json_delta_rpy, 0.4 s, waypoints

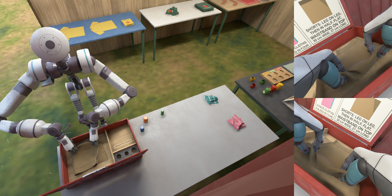R 635 -119 55, 1 13 -99, 99 16 3, 4, tips 22 47 153, 29 69 155, 6 73 153. L 634 48 55, 1 -13 -99, -99 13 -2, 3, tips 23 -49 152, 29 -72 154, 6 -74 153. Base. Camera 1309 272 1369, -57 24 -78, 38 93 0

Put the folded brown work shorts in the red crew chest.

{"right": {"position": {"x": -8.8, "y": -0.3, "z": -7.0}, "rotation": {"roll": 0.0, "pitch": 0.1, "yaw": 0.0}, "grip": 0.00, "thumb": {"thumb_x": 2.7, "thumb_y": 23.7, "thumb_z": -9.4}, "index": {"index_x": -0.3, "index_y": -15.8, "index_z": -6.5}, "middle": {"middle_x": 0.2, "middle_y": -4.2, "middle_z": -1.8}}, "left": {"position": {"x": -8.5, "y": -0.6, "z": -7.7}, "rotation": {"roll": 0.0, "pitch": 0.1, "yaw": 0.0}, "grip": 0.00, "thumb": {"thumb_x": 1.8, "thumb_y": -18.2, "thumb_z": -7.1}, "index": {"index_x": -0.2, "index_y": 13.7, "index_z": -5.0}, "middle": {"middle_x": 0.3, "middle_y": 3.5, "middle_z": -1.9}}, "base": {"forward": 0.0, "left": -0.1, "turn_left": 0.0}}
